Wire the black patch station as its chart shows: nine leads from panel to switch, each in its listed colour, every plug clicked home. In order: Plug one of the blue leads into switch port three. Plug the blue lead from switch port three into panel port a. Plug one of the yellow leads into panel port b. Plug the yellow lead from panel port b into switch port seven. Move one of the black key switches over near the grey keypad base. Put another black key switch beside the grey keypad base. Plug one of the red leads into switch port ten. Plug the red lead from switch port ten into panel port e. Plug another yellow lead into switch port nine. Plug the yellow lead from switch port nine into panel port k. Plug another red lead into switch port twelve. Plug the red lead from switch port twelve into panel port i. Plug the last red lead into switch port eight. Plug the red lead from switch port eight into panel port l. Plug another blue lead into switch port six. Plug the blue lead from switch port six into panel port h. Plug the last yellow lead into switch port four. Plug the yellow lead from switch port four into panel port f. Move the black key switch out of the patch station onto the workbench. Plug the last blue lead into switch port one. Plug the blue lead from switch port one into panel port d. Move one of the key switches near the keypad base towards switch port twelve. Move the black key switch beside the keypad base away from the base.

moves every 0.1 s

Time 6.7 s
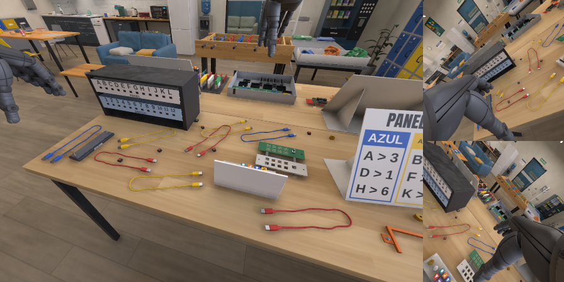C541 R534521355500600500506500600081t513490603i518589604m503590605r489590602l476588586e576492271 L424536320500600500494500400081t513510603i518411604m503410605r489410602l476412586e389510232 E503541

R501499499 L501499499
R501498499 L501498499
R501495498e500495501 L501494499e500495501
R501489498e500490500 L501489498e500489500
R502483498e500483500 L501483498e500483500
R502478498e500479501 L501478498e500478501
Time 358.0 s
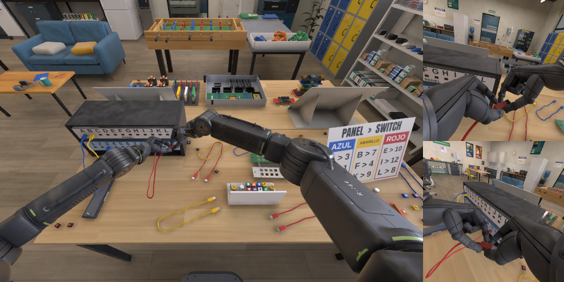C549 R466626358456586472446500584003t513527604i513548606m506538553r492536547l482535542e558582306 L461626355574562527535500406006t513475605i513451605m506462555r492465549l482466545e392596260 E500548

Lt500502500i500498500
Lt500502500i500497500
Lt500502500i500497500
Lt500505499i500493500m500500501r500500501l500500501
Li499492500m500500502r500502503l500501503
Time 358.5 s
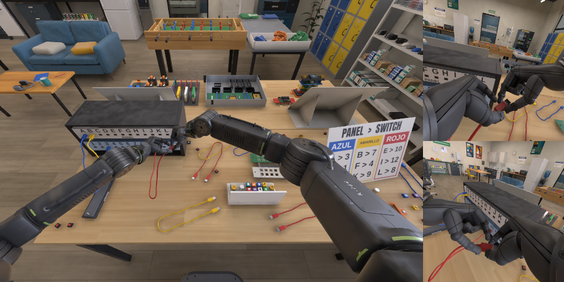C549 R466627357456586472446500584003t511527604i513548606m506538553r492536547l482535542e558582306 L461626355574562527534500406014t513480604i513445604m506462556r492465550l482466545e392596260 E500548

Li499494501m500502504l500501503
Rt504516495 Lt500501500m499501505r500502503l500501503
L500498498m499500504r500500502e498496502
L496493497m500500502
L491487495m500500502r500500501l500500501
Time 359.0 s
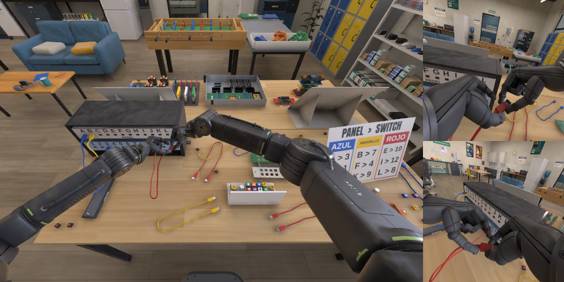C549 R466627357456586472446500584003t511527604i514548606m506538553r492536547l482535542e558582306 L460625355574562527535500406018t513482604i512440605m505464561r492467554l482467549e391595260 E500548

L483481492r500500501l500500501
L480479491r500499502
L486485493
hold
L500498498
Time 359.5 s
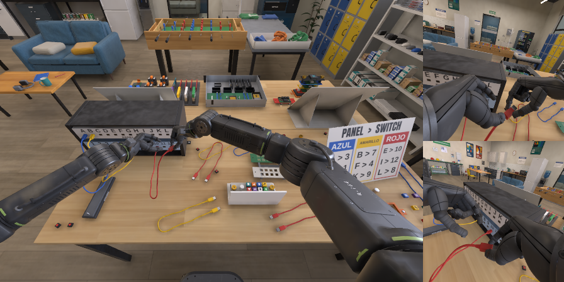C549 R466627358457586472446500584003t511527604i514548606m506538553r492536547l482535542e559582306 L454619353574562527535500406018t513482604i512440605m505464562r492466556l482467549e386588258 E500548

hold
Rt505516494i503483493
L502500498501499499500
L505504498501495497500
L509508498502490495500
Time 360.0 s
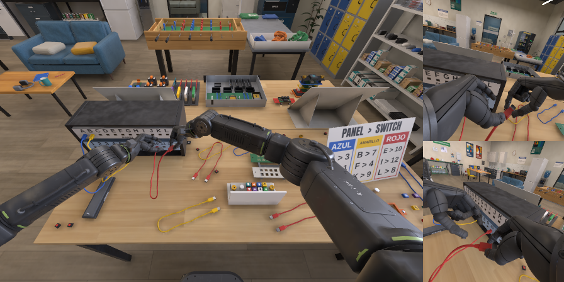C549 R466627357457586472446500584003t513528604i517548606m506538553r492536547l482535542e559582306 L455620353574560530537500407018t513482604i512440605m505464562r492466556l482467549e387589257 E500548

L513512498503485494500
L515514498504482494500
L516515499504482494500e535547486
L515515500504485495500
L513513502503490496500
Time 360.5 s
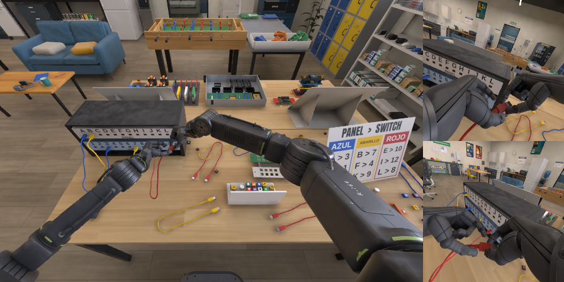C549 R466626358456586472446500584003t513528604i517548606m506538553r492536547l482535542e558582306 L460626353570552549558500418018t513482604i512440605m505464562r492466556l482467549e399607251 E500548

Rt505516495i500482492 L510510503
L507506502
hold
Ri503484494
L501499499t499497500i500504500
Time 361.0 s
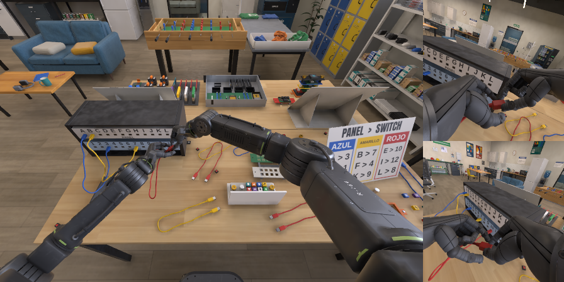C549 R466626357457586472446500584003t515527604i514548606m506538553r492536547l482535542e558582306 L462628355569551552560500420017t513482604i512440605m505464562r492466556l482467549e404612250 E500548

Lt499496500i500505500
Lt500496500i500506500
Lt500496500i500506500
Lt500496500i500506500
Rt501516494i503483493 Lt500496500i500501499
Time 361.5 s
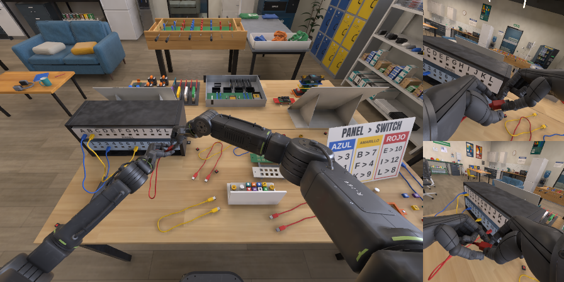C549 R466626358457586472446500584003t516528604i514548606m506538553r492536547l482535542e558582306 L462628355569551552560500420009t512477604i513447606m505464562r492466556l482467549e404612251 E500548

Li501506498
Rt500516494i500482492 Lt500501500i500502500
Rt503516494i494481491 Lt501500500i500499500
Rt506515494 Lt501495499i501503499m500500499r500500499
Rt509515494i497482491 Lt501488497i502510497m500500497r500500497l501500498
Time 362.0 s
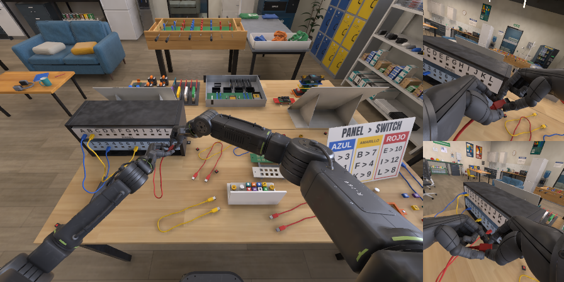C549 R466626358456586472446500584003t512527604i515548606m506538553r492536547l482535542e558582306 L462628355569551552560500420006t513475604i513449605m505464562r492466555l482467549e404612251 E500548

Ri500483492 Lt501488497i502511497
Ri502485494 Lt501493498i501507498m500500497
Lt501496499i500505498m500500497r499500498l500500498
Rt503517494i500484493 Lt501494499i500506498r499500498
Ri503485494 Lt501497500i501504499m500500497r500500498l500500498
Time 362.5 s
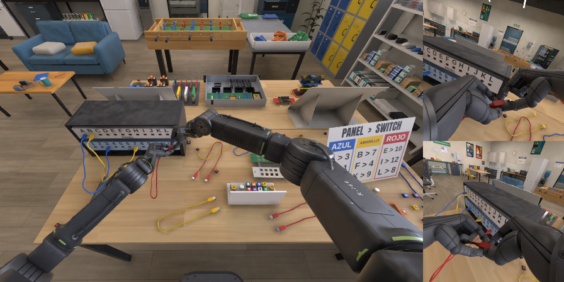C549 R466626358457586472446500584003t516527604i513548606m506538553r492536547l482535542e558582306 L462628355569551552560500420003t512472604i513449605m505463557r491466551l482467546e404612251 E500548

Lr500499498l500499499
Lt501497499l500499499
Lt501496499i500506498
Lt501494499i500507498r500499499
Rt502517494i502484493 Lt501493498i501508497m500499499r500499498l500499499
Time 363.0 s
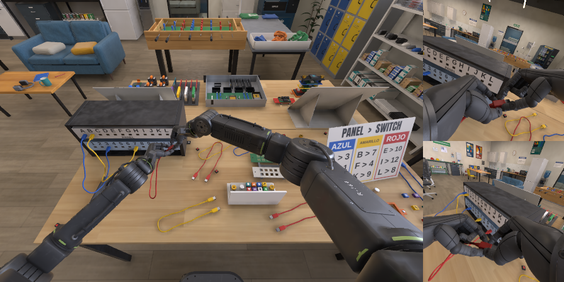C549 R466626358457586472446500584003t516527604i515548606m506538553r492536547l482535542e558582306 L462628355569551552560500420003t512472604i513449605m505463556r492465549l482466545e404611251 E500548

Lt501495498i501507498m500499498
Lt501493498i501508498
Ri498483492 Li501507498l500500499
Lt501496499i501503499
Ri496482492 Lt500499500i500499500m500500501l500500501
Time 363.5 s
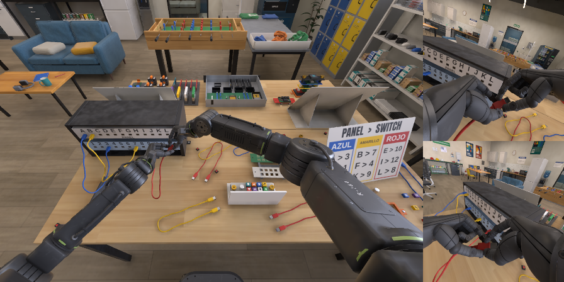C549 R466626358457586472446500584002t515527604i525545605m506538553r492536547l482535542e558582306 L462628355569551552560500420005t512474604i513451605m505462554r492464548l481465544e404612250 E500548

Rt504517495i492483492 Lt500500499i500498500l500500501
Lt500501500i499498500
Rt506517494i500484493 Li500498500
Ri502486494 Lt501503500i500497500
Ri502487495 Lt501507500i500493500m500501503r500501503l501501502
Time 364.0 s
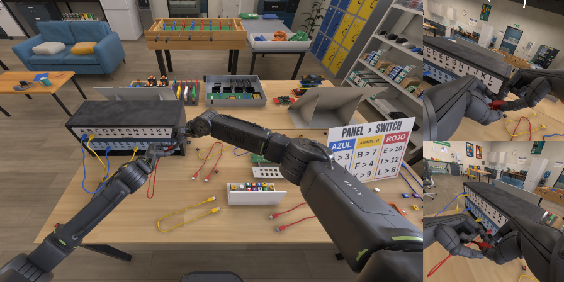C549 R466626357457586472446500584004t519526604i514547606m506538553r492536547l482535542e558582306 L462628355569551552560500420009t511476604i513446605m505462555r492464548l481465545e404612251 E500548

Rt501518494 Lt502509500l500501502
Lm500500502l500500502
Rt498516495i503485494 Lt501502500i500498500m500500505r500500502l501501503
L499496497t500499500
Rt497515495i503483493 L495492494r500500502l501501502
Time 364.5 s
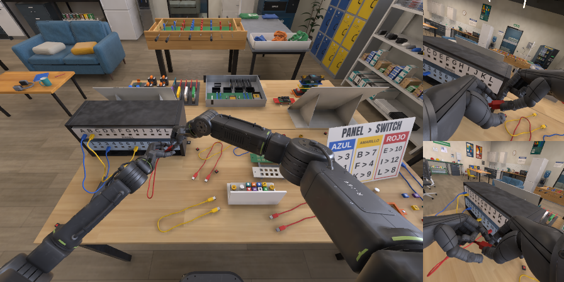C549 R466626357456586472446500584003t518528604i514548606m506538553r492536547l482535542e558582306 L462628354569551552560500420018t513482604i513440605m505463561r492465552l482467549e404611251 E500548

L489485490l500500501
L484479486r500500502l500500501
L485481487l500500501
L491488491
Rt498516494 Lr500501501
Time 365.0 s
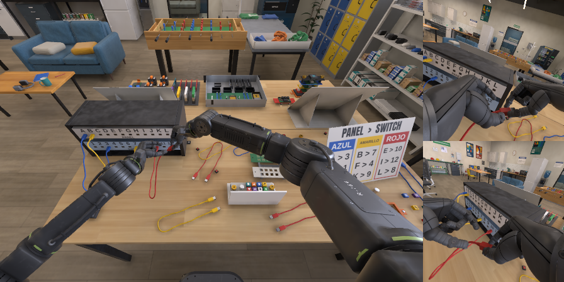C549 R466626358457586472446500584003t517527604i513548606m506538553r492536547l482535542e558582306 L456621350569551552560500420017t513482604i513440605m505463562r492465554l482467550e397606247 E500548

hold
hold
hold
hold
hold
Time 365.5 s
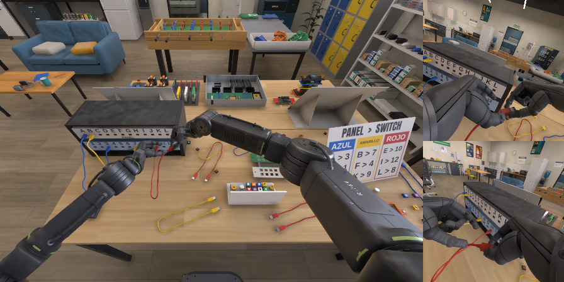C549 R466626358456586472446500584003t514527604i513548606m506538553r492536547l482535542e558582306 L456621350569551552560500420017t513482604i513440605m505463562r492466555l482467550e397606247 E500548

hold
L503505502502505497500
L505510506504509494500
L508515509505512492500
L509516510505512492500
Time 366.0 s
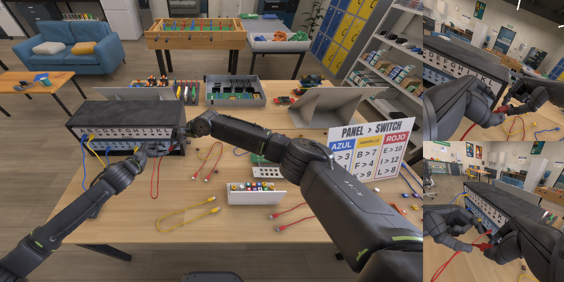C549 R466626358456586472446500584003t514527604i513548606m506538553r492536547l482535542e558582306 L458625353577543546551500414017t513482604i513440605m505463562r492466555l482467550e397606248 E500548

L511514508504509494500
L511510506
L509505503501502499500
hold
hold
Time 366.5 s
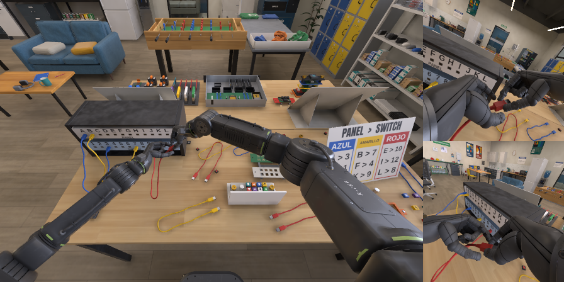C549 R466626357456586472446500584003t514527604i513548606m506538553r492536547l482535542e558582306 L462629355582539542546500411017t513482604i513440605m505463562r492466555l482467550e398607251 E500548

Lt500498500i500501500
Lt500496500i500504500
Lt500496500
Lt500496500i500504500
Lt500497500i500504500
Lt500497500i500504500
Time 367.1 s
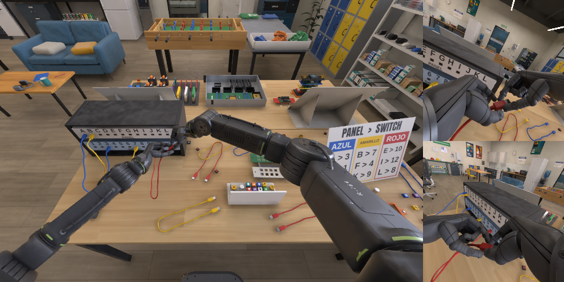C549 R466626357456586472446500584003t514527604i513548606m506538553r492536547l482535542e558582306 L462629355582539542546500411010t513477604i513445605m505463562r492466555l482467550e399607251 E500548

Lt500497500i500504500
Rt500516495 Lt500497500i500499500
Lt500497500
Lt499500500i500502500
Lt500496499i501507499
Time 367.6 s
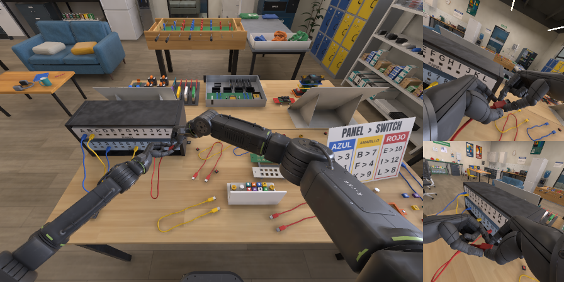C549 R466626358456586472446500584003t513527605i513548606m506538553r492536547l482535542e558582306 L462628355582539542546500411007t513474604i513446606m505463562r492466555l482467550e399607251 E500548

Lt500492497i501511497m500500497r500500498l500500498
Lt501489497i502512496l501500498
Lt501492497i501507497r500500497
Lt500495499i500503499m500500497l501500498
Lt500496499i500502500r500500498
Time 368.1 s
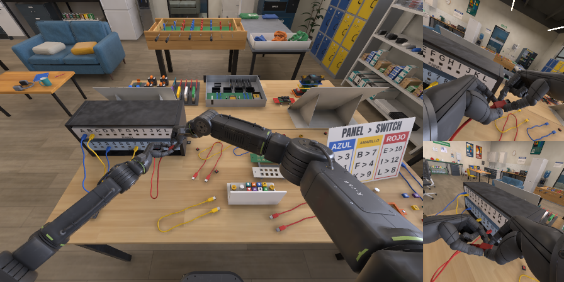C549 R466626358456586472446500584004t512527605i513548606m506538553r492536547l482535542e558582306 L462629355582539542546500411004t513473604i513450604m506463558r492466552l483467547e399607251 E500548

Lm500500497r500500498l500500498
Lr500499498
Ll500499499
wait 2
Rt501509497i502491497
Rt500499500i500499500
Ri500501500
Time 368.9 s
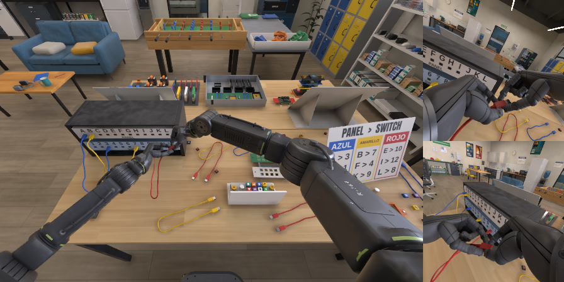C549 R466626358456586472446500584005t513526605i514549606m506538553r492536547l482535542e558582306 L461628355582539542546500411004t513473604i513450605m506463556r492466550l482466545e398607251 E500548

Rt500499500i500501500
Rt500498500i500502500
Rt500497500i500502500
Rt500495500i499508499m500499503r500500501l500499503
Rt500498500i499508499m500498504r500498505
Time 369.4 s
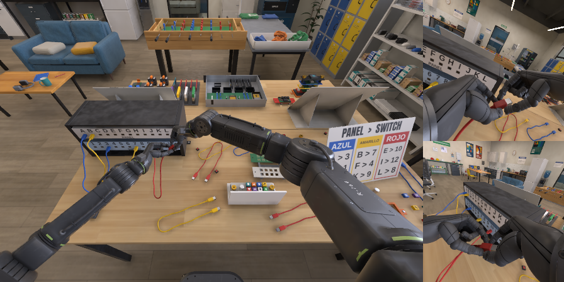C549 R466626357456586472446500584010t513522605i513552606m506537554r492536547l482535543e558582306 L462628355582539542546500411004t513473604i513450605m506463556r492466550l482466545e399607251 E500548

Rt500500499i499505499m500499506r500499504l500499505 Lt500495499i501504499
Rt500502500i500501500m500500505l500499503
R502497499t500501500i500499500r500500502l500500501
R503495500l500500501
R506490501i500499500m500500502r500500502
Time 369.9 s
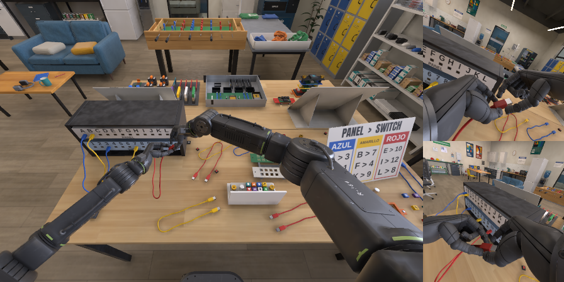C549 R466626358456586472446500584012t513522605i513557605m506536560r492535553l481533547e559581306 L462628355582539542546500411004t513473604i514449605m506463556r492466550l482466545e399607251 E500548

R508486503i500499500r500500502
R511480505l501500501 L495500500500497501500
R514474507r500499502l501499502 L484501501499492502500
R517468509 L471501502497486504500e502504491
R519463510l500500501 L462501504496482506500e502504490
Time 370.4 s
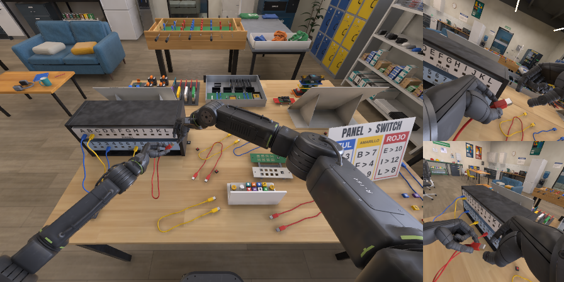C549 R470617360456586472446500584012t513522605i513557605m506536562r492534555l482532550e562578307 L456629356578541548553500415004t513473604i514449605m506463556r492466550l482466545e399608249 E500548

R517467509 L454502505495479507500t501494498i501506498e503504492
R511479504 L448502507493475508500t501493498i501507498r499499499l500500499e505506495
L442503508492472508500t501492498i501508497m500500498e506506499
L438502509491470508500t501491498i501509497r500499498l500500498
R501499499 L436503509490469508500t501490497i501510496
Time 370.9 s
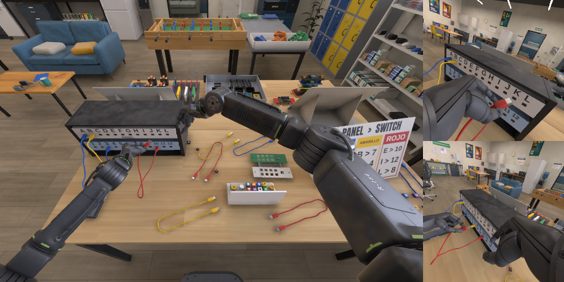C549 R475609363456586472446500584012t513522605i513557605m506536562r492534556l482533550e565573308 L432631360551554567580499440003t513472604i514450605m506463554r491465549l482466544e400609246 E500548

L436503509489469507500t501489497m500499499r500499498l500499499
L439503509489470505500m500499499l500499499e508501522
L443502509489472504500
L449502509490476503500
L456501507492479503500
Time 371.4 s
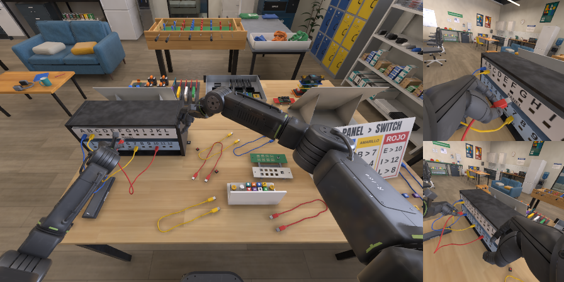C549 R475609363456586472446500584012t513522605i513557605m506536562r492534556l482533550e565574308 L404633365517568571598499478003t513472604i513450605m506462553r492464547l482465543e403610254 E500548

L463501506493482502500
L468501505494484501500
L477500503495488501500
L487499501497493501500t501491497i501509497
Lt501495499i501505499
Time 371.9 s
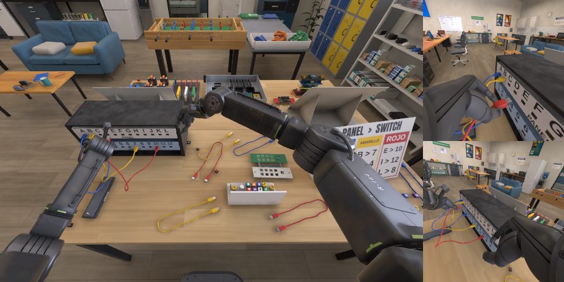C549 R475609363456586472446500584012t513522605i513557605m506536562r492534556l482533550e565573308 L391634367501574567600500499003t513472604i513450605m506462553r492464547l482465543e406609261 E500548

Lt500496499i500504499m500501501r500501501l500500501
Lm500501502r500501502
Ll501501502
Lm500500502
hold
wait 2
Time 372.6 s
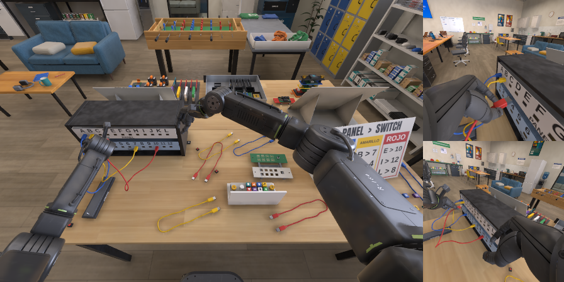C549 R475609363456586472446500584012t513522605i513557605m506536562r492534556l482533550e565573308 L390634367500574567600500500004t513472604i513449605m506463556r492465549l482466545e406609262 E500548

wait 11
L501503505497501500500
L501507512495503500500
L501511518492504500500e505491523
L500512519492505500500
L500511517492505500500
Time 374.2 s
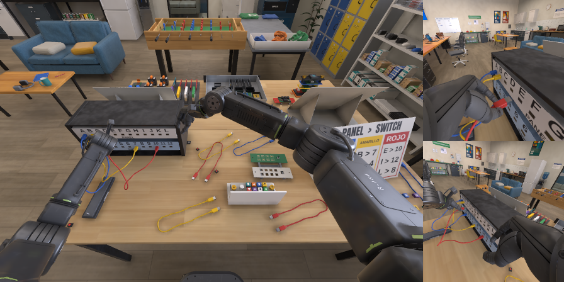C549 R475609363456586472446500584012t513522605i513557605m506536562r492534556l482533550e565573308 L390638372503580561600500496004t513472604i513449605m506463556r492465549l482466545e408607268 E500548

L500508513494504501500i501505499r500500501
L501504507
hold
hold
hold
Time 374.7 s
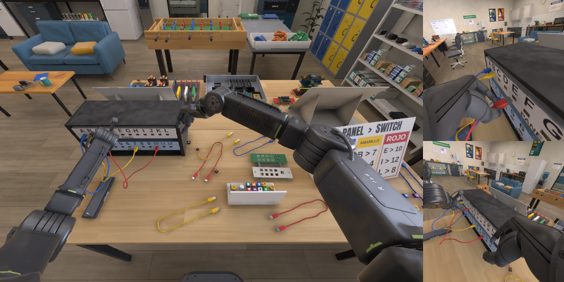C549 R475609363456586472446500584012t513522605i513557605m506536562r492534556l482533550e565573308 L390640376504583556600500492004t513472604i513449605m506463556r492465550l482466545e409605273 E500548

hold
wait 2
L501499501498499500500
L501499503496498500500
L501499505
L502499505498499500500
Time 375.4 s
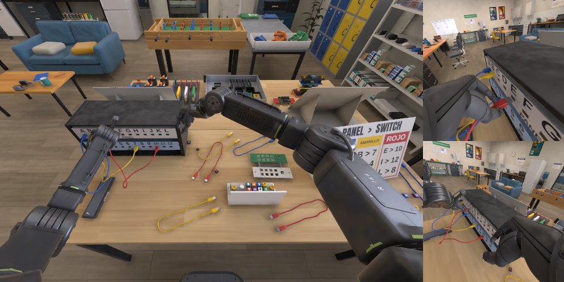C549 R475609363456586472446500584012t513522605i513557605m506536562r492534556l482533550e565573308 L390641377503585553600500494004t513472604i513449605m506463556r492465550l482466545e411604275 E500548

L501498504
L501498502
L501498502
L501498502
L501498502
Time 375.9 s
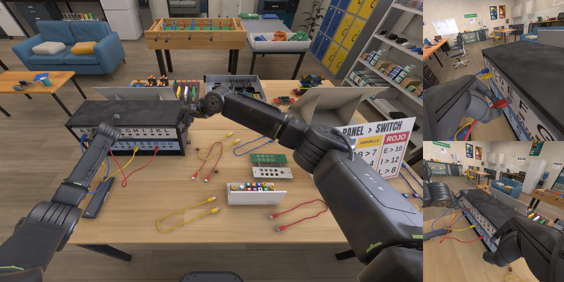C549 R475609363456586472446500584012t513522605i513557605m506536562r492534556l482533550e565573308 L390640379503585553600500494004t513472604i513449605m506463556r492465550l482466545e412604277 E500548

L502498502
L502499502
L502499501
Lt501494498i501507498r500500499
Lt501493498m500500499l500500499
Lt502492497i502509497m500500498r500499498l500499499
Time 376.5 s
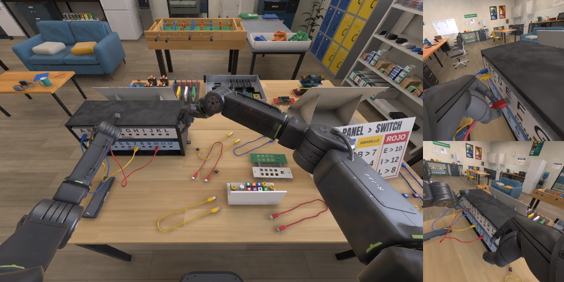C549 R475609363456586472446500584012t513522605i513557605m506536562r492534556l482533550e565573308 L390640380503585553600500494003t512472604i513449605m506463556r492465549l482466545e412603278 E500548

Lt502488496i502513495
L501499500t503481492i503520491
L501499501t504477490i504523489l500500499
L502499502m500499499r500500499
Lt503478491i501524488
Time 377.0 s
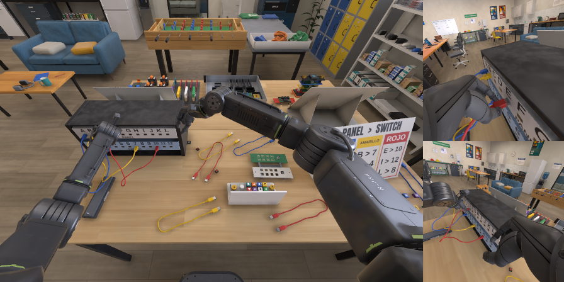C549 R475609363457586472446500584012t513522605i513557605m506536562r492534556l482533550e566573308 L390640380503585553600500494002t512471603i514450605m506463554r492464548l482465543e413603279 E500548

L503498502i503523489
L503498502
L503498503
hold
hold
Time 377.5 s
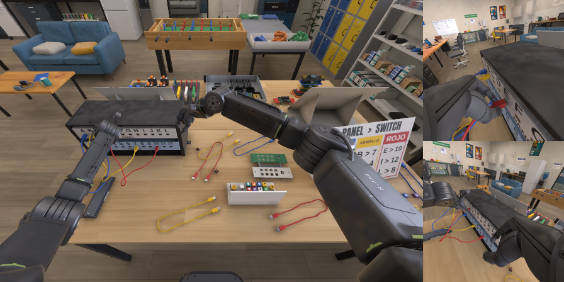C549 R475609363457586472446500584012t513522605i513557605m506536562r492534556l482533550e565573309 L391640381503585553600500494002t511471604i514450605m506462553r492464547l482465543e414603280 E500548

hold
Lt506478491
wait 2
Lt505484494i503517493m500500499
Lt504489496i501513495
Lt504492498i500509497
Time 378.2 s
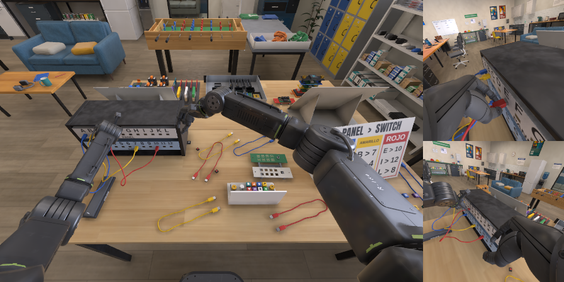C549 R475609363457586472446500584012t513522605i513557605m506536562r492534556l482533550e565574309 L391640381503585553600500494003t512471604i514450605m506462552r492464547l482465543e414603280 E500548

L502499501t503495499i499507498
Lt504496499i501505498m500500501
L502500499t503497500i501504499m500501502r500500501l500500501
Lt501498500i500504499m500501503r500501502l501501502
Lt500499500i500503500m500501504r500501503l501501503
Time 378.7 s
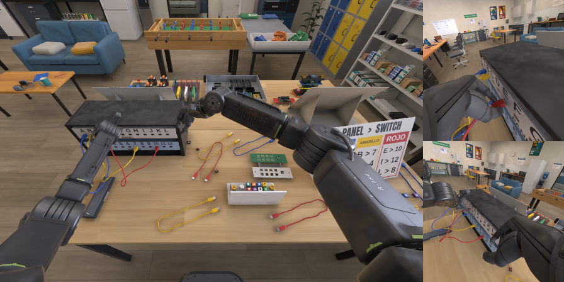C549 R475609363456586472446500584012t513522605i513557605m506536562r492534556l482533550e565573308 L391640381503585553600500494004t514472605i513448605m506463555r492465549l482466544e413603280 E500548

Lr500501503
L501499498t499500499m499500503l500500502
Lm499500502r500501502
Lm500500502l500500502
Lt500499500i501502499m500500502r500500502
Lt500499500
Li500502499
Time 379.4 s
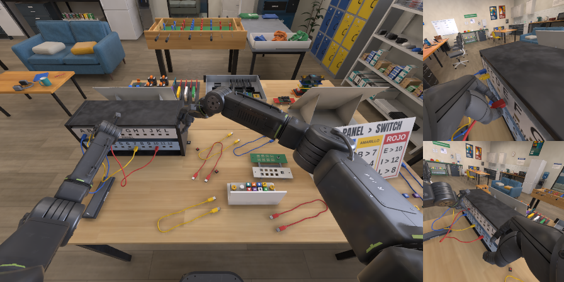C549 R475609363456586472446500584012t513522605i513557605m506536562r492534556l482533550e565573308 L391640381503585553600500494005t514473604i513448605m505463560r492466553l482466548e413603279 E500548

L501499497501500500500
L501499496503501500500l500501500
L501499495504501500500t499500500m500500501
L501500493506502500500
L501501492508502499500
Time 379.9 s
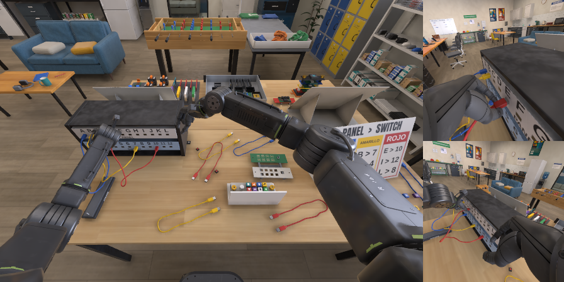C549 R475609363456585472446500584012t513522605i513557605m506536562r492534556l482533550e565573308 L390640379504582557600500492005t513473604i513448605m505463560r492466553l482467548e412604276 E500548

L501501490510503499500
L501501489512503499500
L501501489512504499500
L501501490511503499500t500499500
L501501493508502499500l500500501
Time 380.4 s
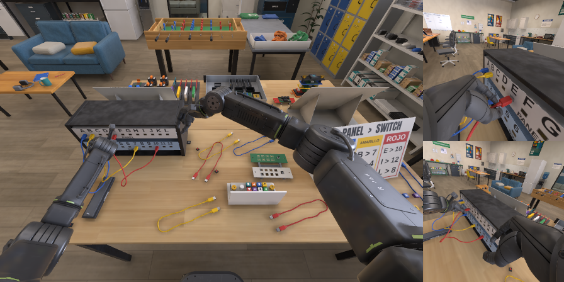C549 R475609363456586472446500584012t513522605i513557605m506536562r492534556l482533550e565573308 L391641376509571570599500488004t513473604i513450605m505463561r492466553l482467548e409608267 E500548

hold
L501499499t500499500m500500502r500501502l500500502
Lt500496500i500503500
hold
Lt500496500
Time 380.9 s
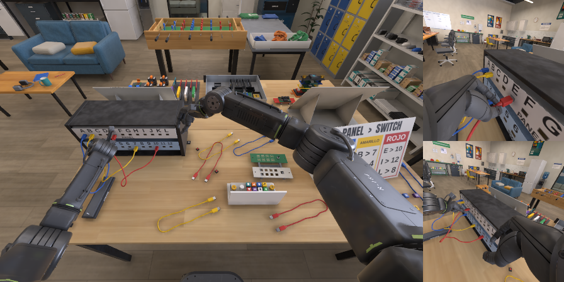C549 R475609363456585472446500584012t513522605i513557605m506536562r492534556l482533550e565573308 L391641376509570571599500487000t513470604i513452605m505463562r492467555l482467550e408609265 E500548

Lt500496500i500499500
L501499498503501500500t500497499i500503499m500500499
L500500498509503499500t500495498i501505498m500500497r500500498l501500498
L500501499513504498500
L500500501512504498500i501505499m500500497r500500497e500503493
